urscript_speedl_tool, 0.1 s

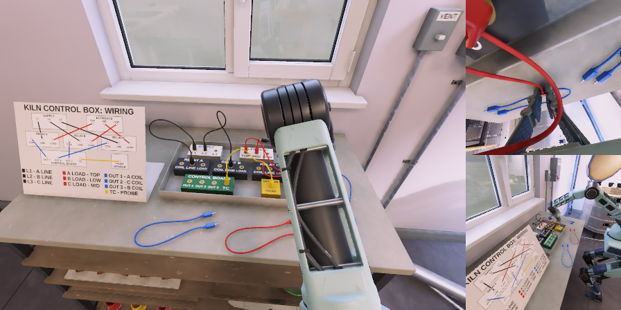R 314 564 559, 61 77 -19, 28 2 96, 11. Base. Camera 588, 0 63 77, 100 0 0

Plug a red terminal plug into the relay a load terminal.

speedl(in_tool([-0.019, -0.001, -0.022, 0.00, 0.00, 0.00]), a=5)
rq_move(255)
set_base([0.000, 0.000, 0.00])
